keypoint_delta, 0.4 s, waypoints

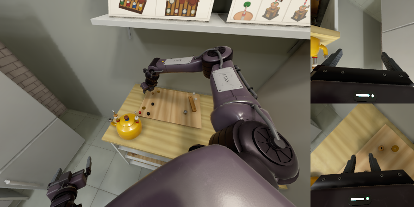R -67 538 615, -25 90 35, 81 0 58, 35. L -380 562 109, -43 47 77, -89 -9 -44, 110. Base. Head -35 48. Camera 648, 0 74 67, 100 0 0

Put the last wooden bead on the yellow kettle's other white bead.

R547546573499499501499499501 L500500500500500501500500501 B500500500 E501500
